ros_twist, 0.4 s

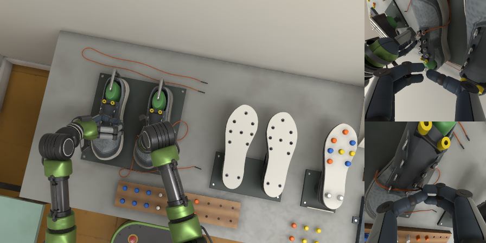R 606 38 90, 28 -23 -93, 54 -76 35, 0, tips 0 -4 129, 12 5 131, -12 3 131. L 612 176 165, 35 -78 -52, 47 63 -62, 3, tips 0 10 129, 12 -9 131, -12 -10 130. Base. Camera 489 -66 1452, 13 4 -99, 19 -98 -1

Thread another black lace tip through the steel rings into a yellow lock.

right_twist: {linear: {x: 0.003, y: 0.019, z: -0.012}, angular: {x: 0.50, y: -0.10, z: 0.06}}
right_gripper: {position: 0.000}
right_thumb: {thumb_x: 0.000, thumb_y: 0.000, thumb_z: 0.000}
right_index: {index_x: 0.000, index_y: 0.000, index_z: 0.000}
right_middle: {middle_x: 0.000, middle_y: 0.000, middle_z: 0.000}
left_twist: {linear: {x: 0.000, y: 0.000, z: 0.000}, angular: {x: 0.00, y: 0.00, z: 0.00}}
left_gripper: {position: 0.003}
left_thumb: {thumb_x: 0.000, thumb_y: 0.000, thumb_z: 0.000}
left_index: {index_x: 0.000, index_y: 0.000, index_z: 0.000}
left_middle: {middle_x: 0.000, middle_y: 0.000, middle_z: 0.000}
cmd_vel: {linear: {x: 0.000, y: 0.000}, angular: {z: 0.000}}
